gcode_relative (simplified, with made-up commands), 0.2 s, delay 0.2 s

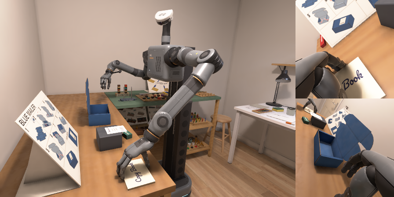R 405 -346 174, 12 14 -98, 70 69 18, 50, tips 17 14 123, 27 80 125, 6 80 124, -13 40 67. L 504 533 16, 0 0 -100, -100 5 0, 96, tips 17 12 122, 29 -104 124, 6 -107 124, -18 -103 121. Base. Camera 728 1056 452, -45 -86 -25, -89 45 4

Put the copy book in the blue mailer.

T2 G91 G1 X-0.8 Y-0.5 Z0.0 A0.0 B0.0 C0.0 S83.1
